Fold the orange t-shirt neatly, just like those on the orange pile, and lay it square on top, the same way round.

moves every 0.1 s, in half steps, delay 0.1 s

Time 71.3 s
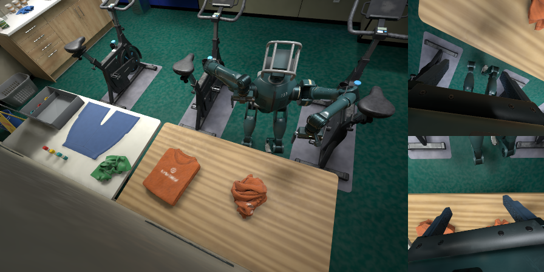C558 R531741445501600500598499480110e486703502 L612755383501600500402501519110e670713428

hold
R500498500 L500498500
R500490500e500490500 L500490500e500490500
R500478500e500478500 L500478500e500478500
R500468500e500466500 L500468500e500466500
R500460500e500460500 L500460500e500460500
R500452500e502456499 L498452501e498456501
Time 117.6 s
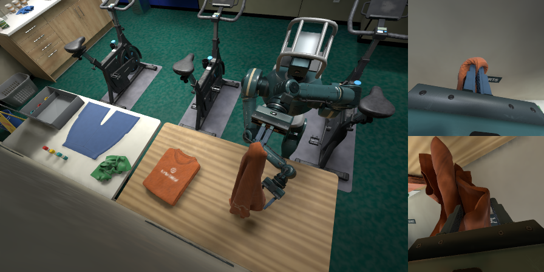C558 R540757301430537440565500424060e541752398 L523628313448521417415500553005e617650374

R500500500500500500490
R500500500500500500490
hold
hold
hold
R501500502500500500490
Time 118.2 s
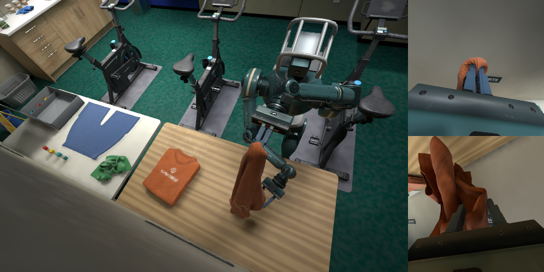C558 R540757301430537440565500424046e541752398 L523628313448521417415500553005e617650374

hold
hold
hold
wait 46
R500500500500500500490
R500500500500500500490
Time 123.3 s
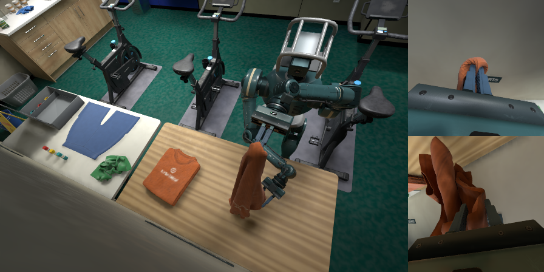C558 R540757301430537440565500424036e541752398 L523628313448521417415500553005e617650374

R500500500500500500490
hold
hold
hold
R500500500500500500490
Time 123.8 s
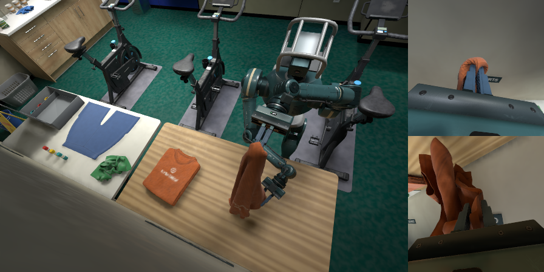C558 R540757301430538440565500424023e541752398 L523628313448521417415500553005e617650374

hold
R500500500500500500497
hold
R500498500500500500494
R500498500500500500494
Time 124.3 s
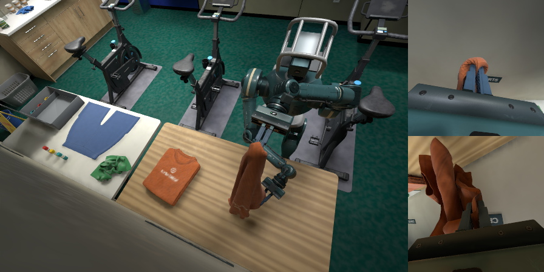C558 R540757301430538440565500424008e541752398 L523628313448521417415500553005e617650374

R500500500
hold
hold
hold
hold
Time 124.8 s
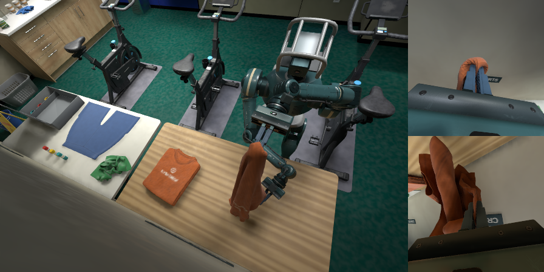C558 R540757301430538440565500424004e541752398 L523628313448521417415500553005e617650374

hold
hold
hold
hold
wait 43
R503492512500496500500 L506498495
